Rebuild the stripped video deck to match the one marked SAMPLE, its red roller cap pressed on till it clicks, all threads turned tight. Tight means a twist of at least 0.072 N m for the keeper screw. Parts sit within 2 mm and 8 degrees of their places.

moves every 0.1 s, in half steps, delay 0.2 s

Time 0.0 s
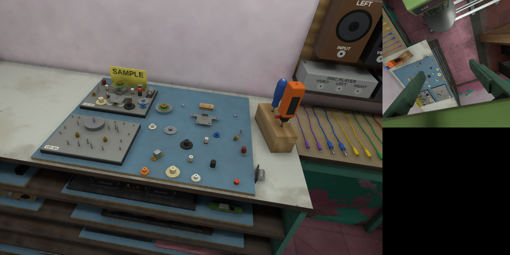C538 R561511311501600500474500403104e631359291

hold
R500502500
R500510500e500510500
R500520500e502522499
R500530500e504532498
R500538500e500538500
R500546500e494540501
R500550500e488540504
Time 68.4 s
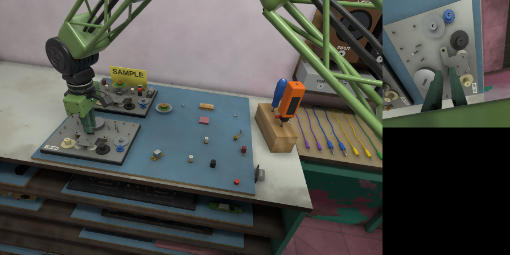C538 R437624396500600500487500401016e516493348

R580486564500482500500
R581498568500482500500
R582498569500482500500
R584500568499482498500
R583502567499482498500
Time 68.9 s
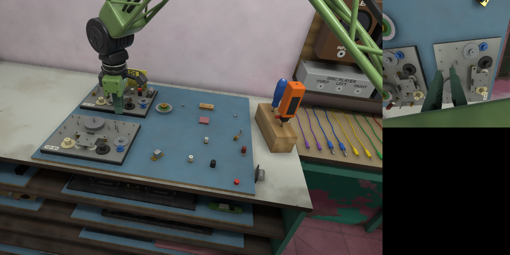C538 R458618413500600500503500400016e529484357

R581500568500482500500
R582498569500482500500
R583500567500482500500
R583504567502482499500
R581510568502482499500
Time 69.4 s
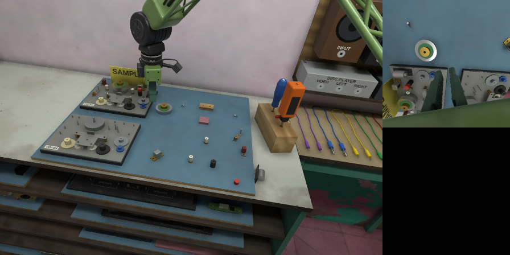C538 R481619433500600499521500402016e543481369

R580518566500482500500
R576534562500484500500
R564546552500486500500
R540548533
R519540515502496499500
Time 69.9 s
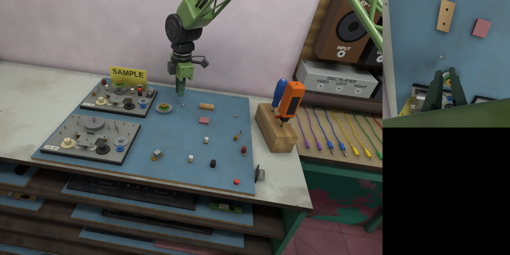C538 R502624450499600500537500407016e555483382

R506524506
hold
hold
R499500498
hold
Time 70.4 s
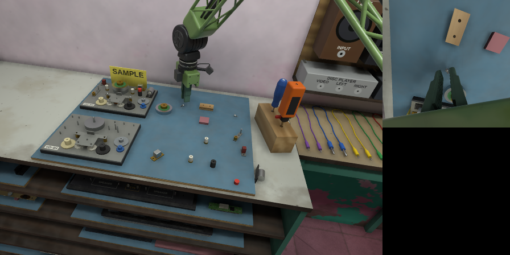C538 R506632454500600500540500408016e556488388

hold
R501508502500498500500
R501518502500496500500
R500526500
R500528500
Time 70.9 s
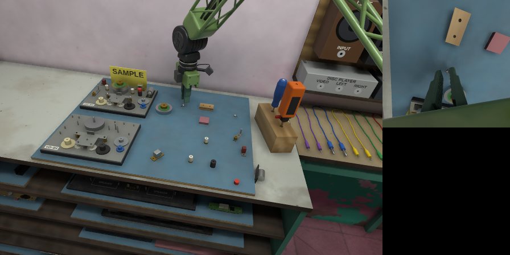C538 R506633454500600500541500409016e556488388

R500526500
R500518500
hold
R500502500
hold
